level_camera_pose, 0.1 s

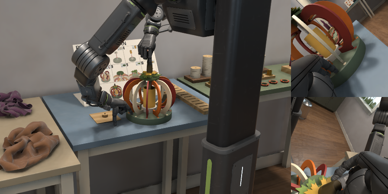R 23 423 1567, 0 100 -1, -33 0 -94, 4, tips 3 27 105, 21 50 105, 6 37 60, -8 35 53, -18 33 48. L -85 648 1481, 22 96 18, -74 28 -61, 54, tips 13 5 104, 13 -86 105, 5 -36 62, -8 -33 56, -18 -33 50. Base. Camera 1472, 0 35 94, 100 -1 0
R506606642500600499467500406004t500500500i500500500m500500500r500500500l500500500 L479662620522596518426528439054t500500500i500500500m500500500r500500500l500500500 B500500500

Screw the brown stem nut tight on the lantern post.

R506606642500600499467500406000t511506498i495495497l501500499 L479664620520597516425526438040t500503499i501515503m500499500
